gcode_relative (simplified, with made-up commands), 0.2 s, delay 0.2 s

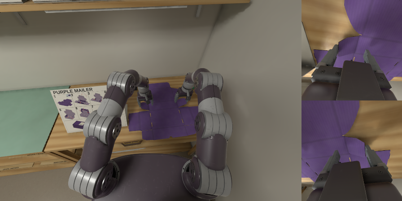R 570 -235 51, 1 7 -100, 13 -99 -7, 82. L 535 36 49, 0 -6 -100, 12 -99 6, 82. Base. Head 0 52. Camera 18 0 757, 61 0 -79, 0 -100 0

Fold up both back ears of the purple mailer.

T1 G91 G1 X-1.4 Y16.1 Z5.7 A-0.5 B-0.2 C0.0 S69.7
T2 G91 G1 X2.6 Y-16.3 Z5.6 A0.6 B-0.1 C0.1 S69.7
